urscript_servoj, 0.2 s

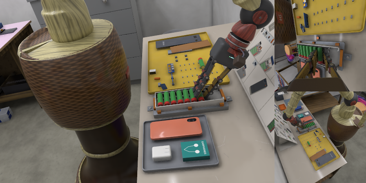R joints 14 43 28 80 -12 61 -99, 480 -162 808, -54 -6 -84, 83 7 -55, 24. Torso joints 257. Camera 435 -822 1314, -20 79 -58, 98 11 -19
servoj([0.2385, 0.7456, 0.4918, 1.4015, -0.2178, 1.0567, -1.7341])
rq_move(209)
set_torso([0.257])

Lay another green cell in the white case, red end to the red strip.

servoj([0.2390, 0.7448, 0.4928, 1.4030, -0.2180, 1.0544, -1.7342])
rq_move(193)
